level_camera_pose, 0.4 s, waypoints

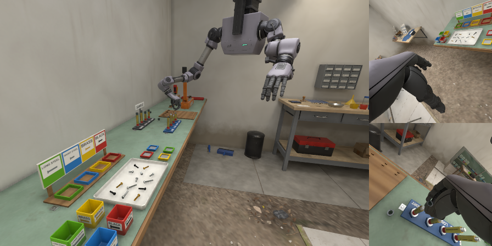R -69 344 1471, 1 100 -1, 98 -1 -19, 11, tips 15 35 124, 22 61 125, 5 61 125, -12 43 56, -28 40 51. L 366 111 739, 0 100 0, 66 0 75, 96, tips 15 12 123, 26 -105 124, 5 -106 125, -16 -106 122, -40 -102 103. Base. Camera 464, 1 31 95, 100 -2 0
R483586618501600499598499481011t500500500i500500500m500500500r500500500l500500500 L591528435500600500566500575096t500500500i500500500m500500500r500500500l500500500 B500500500

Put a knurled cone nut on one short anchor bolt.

R483587618500600500599500484000t501510496i500495498m500494498
